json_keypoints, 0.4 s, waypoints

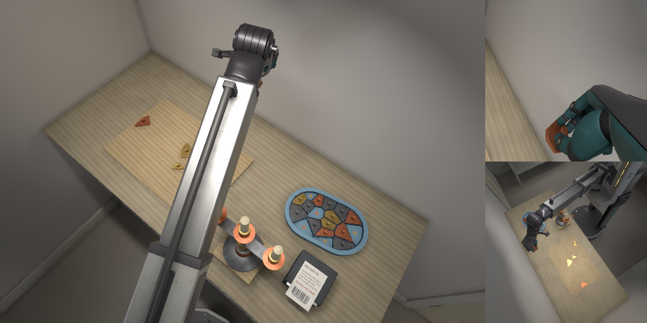R 774 450 383, 1 0 -100, 82 57 1, 9, tips 16 37 121, 24 63 123, 7 59 123, -8 30 72, -17 31 65. Base. Camera 345 22 971, 33 36 -87, 75 -66 1
{"arm": {"points": [773.0, 449.8, 502.5, 762.3, 441.5, 382.4, 785.8, 457.9, 382.6], "thumb": [15.8, 37.3, 121.4], "index": [23.7, 62.8, 122.8], "middle": [6.6, 59.2, 122.6], "ring": [-8.3, 30.0, 72.3], "little": [-17.3, 30.8, 64.5]}, "base": [0.0, 0.0, 0.000]}

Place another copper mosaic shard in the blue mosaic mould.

{"arm": {"points": [766.4, 438.5, 502.5, 759.6, 429.3, 382.4, 775.5, 449.3, 382.7], "thumb": [15.5, 39.5, 120.7], "middle": [6.5, 57.3, 121.7], "ring": [-8.6, 29.6, 71.8], "little": [-16.6, 31.0, 65.0]}, "base": [0.1, -0.7, 0.000]}
